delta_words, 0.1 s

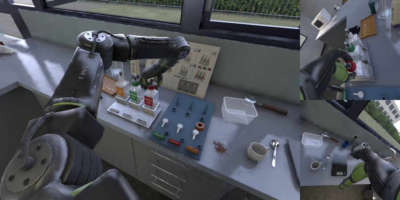R 490 207 208, 0 100 0, 74 0 67, 96, tips 15 -12 123, 21 106 124, 4 106 125, -13 107 122, -28 104 102. L 5 408 564, 0 100 0, 99 0 -15, 37, tips 15 -21 124, 24 -73 126, 6 -73 126, -10 -41 66, -21 -39 59. Base. Head 48 41. Camera 578, 0 66 75, 100 0 0

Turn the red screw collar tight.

R right 0 tipaway 0 L left 1 up 1 ccw 6 close 19t500496500i500506500m500506500r500500500l501501500 B500500500
